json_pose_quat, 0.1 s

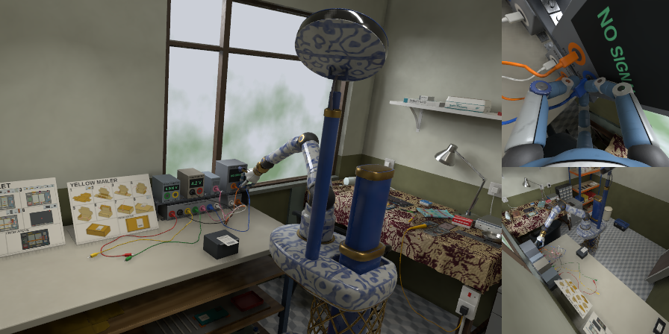R 761 -135 150, 70 10 -71, 43 -85 31, 13, tips 0 -19 146, 6 4 141, -16 6 145. Base. Camera -876 1141 818, 75 -61 -26, -61 -79 9
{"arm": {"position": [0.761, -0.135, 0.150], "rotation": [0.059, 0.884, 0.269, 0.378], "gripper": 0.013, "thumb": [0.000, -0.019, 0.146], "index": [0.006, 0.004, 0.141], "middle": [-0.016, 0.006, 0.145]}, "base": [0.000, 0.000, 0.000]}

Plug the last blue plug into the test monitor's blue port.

{"arm": {"position": [0.765, -0.136, 0.149], "rotation": [0.049, 0.881, 0.280, 0.377], "gripper": 0.000, "thumb": [-0.001, 0.002, 0.135], "index": [0.000, 0.000, 0.138], "middle": [0.004, -0.009, 0.131]}}
